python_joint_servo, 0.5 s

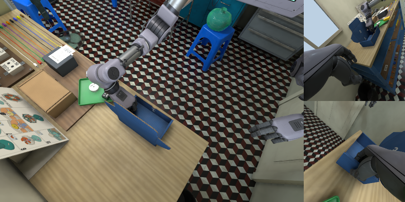R joints 28 19 69 54 -98 -88, 513 -332 846, 0 -1 -100, 6 100 -1, 8, tips 16 41 123, 22 64 125, 5 63 123, -12 43 56, -28 40 51. L joints -6 19 131 50 -78 -30, 419 201 973, 16 -19 -97, -62 74 -25, 45, tips 15 -17 124, 23 -77 125, 5 -77 125, -11 -40 66, -27 -38 59. Torso joints 520. Base. Camera 750 -130 1506, -42 -15 -89, -45 89 6
right.servo_j([0.481, 0.340, 1.198, 0.943, -1.711, -1.543])
right.gripper.move(0.008)
right.move_thumb(0.016, 0.041, 0.123)
right.move_index(0.022, 0.064, 0.125)
right.move_middle(0.005, 0.063, 0.123)
right.move_ring(-0.012, 0.043, 0.056)
right.move_little(-0.028, 0.040, 0.051)
left.servo_j([-0.105, 0.332, 2.291, 0.876, -1.364, -0.518])
left.gripper.move(0.045)
left.move_thumb(0.015, -0.017, 0.124)
left.move_index(0.023, -0.077, 0.125)
left.move_middle(0.005, -0.077, 0.125)
left.move_ring(-0.011, -0.040, 0.066)
left.move_little(-0.027, -0.038, 0.059)
torso.move(0.520)
base.move(0.000, 0.000, 0.000)

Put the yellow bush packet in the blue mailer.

right.servo_j([0.398, 0.528, 1.436, 1.142, -1.731, -1.393])
right.gripper.move(0.050)
right.move_thumb(0.015, 0.015, 0.124)
right.move_index(0.024, 0.083, 0.125)
right.move_middle(0.005, 0.083, 0.125)
right.move_ring(-0.012, 0.040, 0.065)
right.move_little(-0.027, 0.038, 0.058)
left.servo_j([-0.109, 0.333, 2.293, 0.875, -1.363, -0.518])
left.move_thumb(0.015, -0.017, 0.125)
left.move_index(0.023, -0.078, 0.126)
left.move_middle(0.005, -0.077, 0.126)
left.move_ring(-0.012, -0.040, 0.065)
